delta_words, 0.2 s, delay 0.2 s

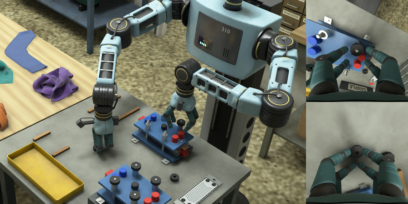R -80 1107 1262, 1 100 0, -29 0 96, 23, tips 18 -19 131, 19 20 131, -19 9 128, -19 -9 128. L 186 1016 1301, 0 100 0, 94 0 -35, 39, tips 18 28 131, 19 -28 131, -19 -27 131, -19 27 131. Base. Camera 1125, 5 58 81, 100 -9 0

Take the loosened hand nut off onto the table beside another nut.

R left 1 down 1 tipaway 0 open 9t500494500i500506500m500506500r500494500 L right 0 close 1t500500500i500500500m500501500r500500500 B500500500
